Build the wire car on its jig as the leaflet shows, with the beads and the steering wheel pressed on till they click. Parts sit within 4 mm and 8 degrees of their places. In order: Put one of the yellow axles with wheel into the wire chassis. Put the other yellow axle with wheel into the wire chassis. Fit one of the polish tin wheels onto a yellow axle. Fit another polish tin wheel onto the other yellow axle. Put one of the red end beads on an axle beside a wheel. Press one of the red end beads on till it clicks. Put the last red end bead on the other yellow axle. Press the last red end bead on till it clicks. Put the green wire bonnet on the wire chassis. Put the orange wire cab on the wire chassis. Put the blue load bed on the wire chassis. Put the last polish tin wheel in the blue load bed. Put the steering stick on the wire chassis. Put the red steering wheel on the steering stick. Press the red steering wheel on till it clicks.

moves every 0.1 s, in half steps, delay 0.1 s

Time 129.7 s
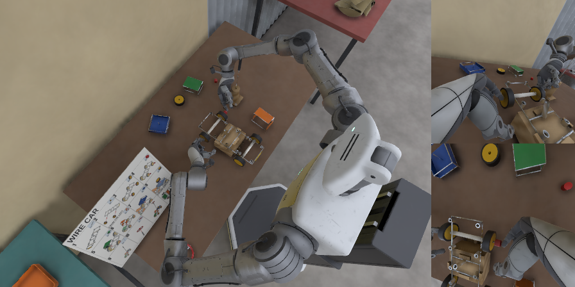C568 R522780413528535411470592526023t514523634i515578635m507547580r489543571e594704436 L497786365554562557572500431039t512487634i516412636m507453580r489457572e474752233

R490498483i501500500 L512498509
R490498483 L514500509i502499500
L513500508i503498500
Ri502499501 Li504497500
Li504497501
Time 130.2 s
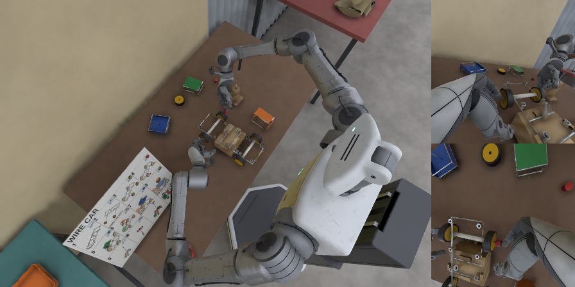C568 R521780412529536411471592528024t514523634i515579635m507547580r489543571e593704436 L497786365553563557573500432038t512487634i514413634m507453580r489457572e475753233

Li504496501
Li505496501
Ri503498500 Li505496501
Li505496502
R495498486t500498500i504500501 Li505495502
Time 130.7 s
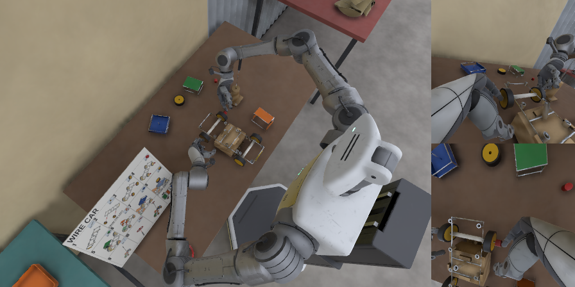C568 R521780412529536411471592528024t514523634i515579635m507547580r489543571e593704436 L497786365553563557574500432038t512487634i515413635m507453580r489457572e475753233

R500498493t500497500i504501501 L510498503i506495502
R503494500i504502501 L505496496i506494501
R503482515 L495490486
R497468527500504503500 L487484479
R484462529510514503500i500501500 L490488483i499500500
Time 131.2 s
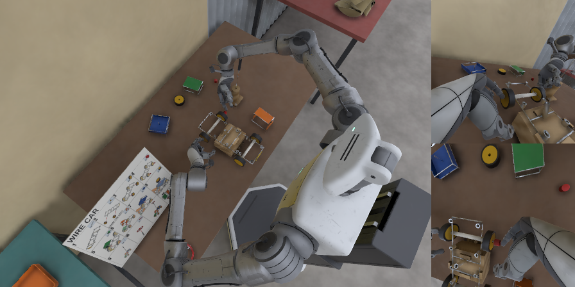C568 R521777415527535411470592527027t514520634i519581636m507547580r489543571e594702437 L495784363554562557572500431041t512487634i521408636m507453580r489457572e473750231

R475462523517524503500i498500499 L497494490i496503499
R467468516521530502500 Li496503499
R465474513524532502500e505456504
R465476510524532502500i499500500 Li499501500
R465476510524532502500
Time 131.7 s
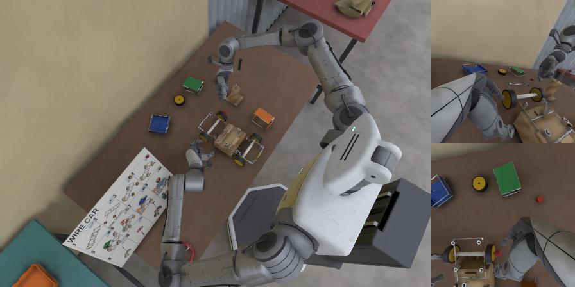C568 R512770420505552414478584549027t514520634i517581635m507547580r489543571e597692438 L495784362554562557572500430039t512487634i516411635m507453580r489457572e472748230

R465478510523532501500
R464476509523532501500
R465476506524532502500
R465476506524532502500
R464476509524532502500
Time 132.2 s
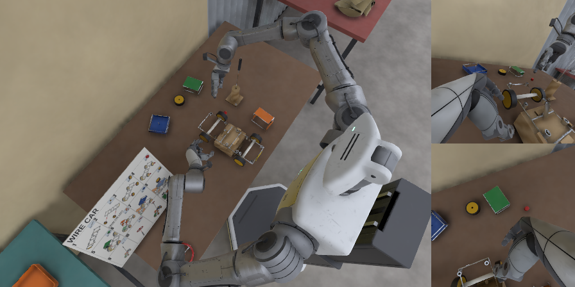C568 R502766424481567429494572569028t514520634i516581635m507547580r489543571e595682438 L495784362554562557572500430039t512487634i516412635m507453580r489457572e472748230

R464478509523532501500
R465480506523530501500
R464480504523530501500
R465480506526532501500
R465480506526532501500
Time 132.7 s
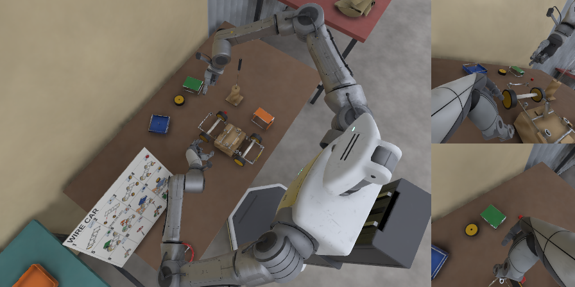C568 R491761427463579451515557581028t514520634i516581635m507547580r489543571e586672435 L495784362554562557572500430039t512487634i516412635m507453580r489457572e472748230

R469482508524532502500e445466476
R474486509523532501500e443468473
R480492510524532499500
R484496512524532499500
R488500511526532501500
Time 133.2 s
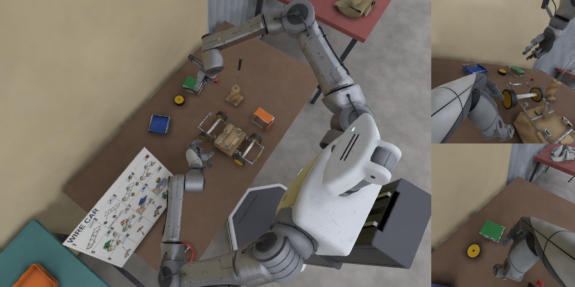C568 R484759431452586480537540584028t514520634i516581635m507547580r489543571e574664429 L495784362554562557572500430039t512487634i516412635m507453580r489457572e472748230

R497506512524532502500
R503512515523532501500
R509518516523534501500
R516522518524534499500 L502498499
R524528519524532499500
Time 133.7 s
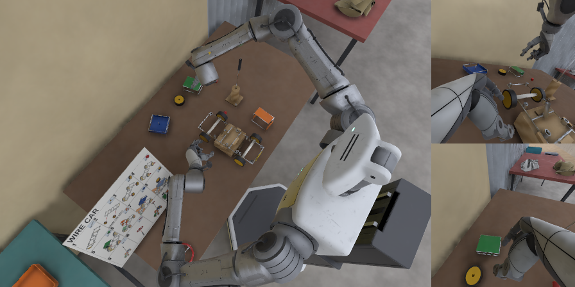C568 R485762437450586512560525576028t514520634i516581635m507547580r489543571e563664422 L495784362554562557572500430039t512487634i516412635m507453580r489457572e472748230

R531534522526532501500
R537538523524532502500
R539542523523532501500
R539544523523532501500
R538542524523532501500
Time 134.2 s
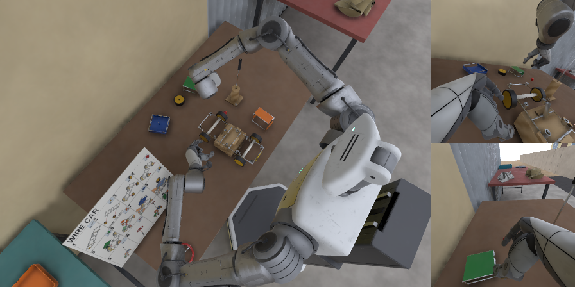C568 R492771444455580539577513562028t514520634i516581635m507547580r489543571e556670419 L495784362554562557572500430039t512487634i516412635m507453580r489457572e472748230

R539542523523532501500
R539542523523532501500
R538542524526532501500
R536542526526532501500
R535542524523532501500
